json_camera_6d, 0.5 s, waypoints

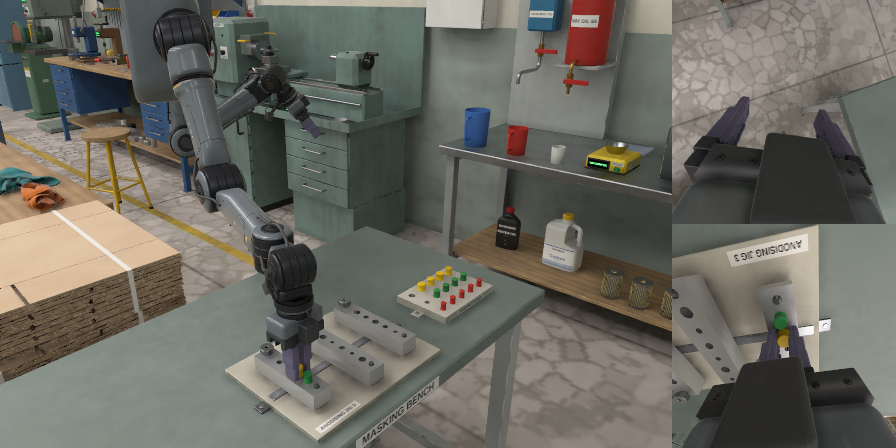R -70 264 1027, 2 92 39, -70 29 -65, 17. L -79 -314 1870, 56 69 46, 28 37 -89, 94. Base. Camera 1526, -2 -92 -39
{"right": {"position": [-0.070, 0.264, 1.027], "rotation": [0.715, 0.256, -0.651, -0.699, 0.291, -0.653], "gripper": 0.017}, "left": {"position": [-0.079, -0.314, 1.870], "rotation": [0.782, -0.622, -0.018, 0.277, 0.373, -0.886], "gripper": 0.094}, "base": [0.000, 0.000, 0.000]}

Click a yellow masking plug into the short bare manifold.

{"right": {"position": [-0.070, 0.264, 1.027], "rotation": [0.709, 0.264, -0.654, -0.705, 0.294, -0.645], "gripper": 0.028}, "left": {"position": [-0.079, -0.314, 1.870], "rotation": [0.782, -0.623, -0.018, 0.277, 0.373, -0.886], "gripper": 0.094}, "base": [0.000, 0.000, 0.000]}
